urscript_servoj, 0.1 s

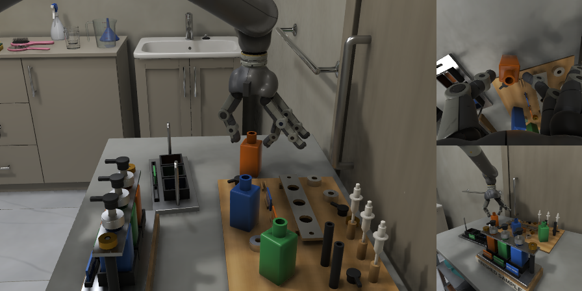R joints -39 57 1 63 -20 71 26, 607 450 102, 0 0 -100, 100 -10 0, 56, tips 0 -41 176, 30 122 160, 0 39 178, -30 122 160. Torso joints 833. Camera 748 -539 537, -20 89 -42, 98 22 0
servoj([-0.6834, 0.9915, 0.0110, 1.0923, -0.3547, 1.2418, 0.4494])
rq_move(161)
set_thumb([0.000, -0.041, 0.176])
set_index([0.030, 0.122, 0.160])
set_middle([0.000, 0.039, 0.178])
set_ring([-0.030, 0.122, 0.160])
set_torso([0.833])

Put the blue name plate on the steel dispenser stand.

servoj([-0.6522, 0.9329, 0.0170, 1.1325, -0.3680, 1.2551, 0.3783])
rq_move(162)
set_index([0.030, 0.125, 0.156])
set_middle([0.000, 0.038, 0.178])
set_ring([-0.030, 0.126, 0.156])
